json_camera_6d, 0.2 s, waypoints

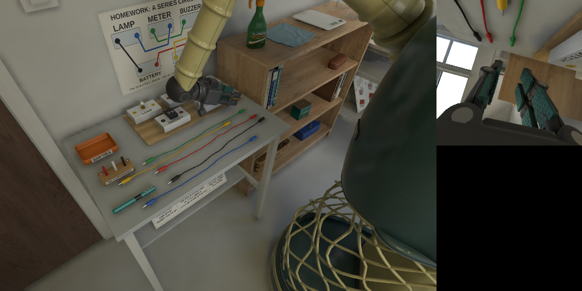R 48 -186 952, 73 -4 68, -56 -59 58, 34. Base. Camera 647, 0 -70 -72
{"arm": {"position": [0.048, -0.186, 0.952], "rotation": [-0.379, 0.805, 0.457, -0.563, -0.592, 0.577], "gripper": 0.034}, "base": [0.000, 0.000, 0.000]}

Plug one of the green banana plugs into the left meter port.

{"arm": {"position": [0.058, -0.170, 0.966], "rotation": [-0.301, 0.814, 0.496, -0.612, -0.565, 0.554], "gripper": 0.034}, "base": [0.000, 0.000, 0.000]}
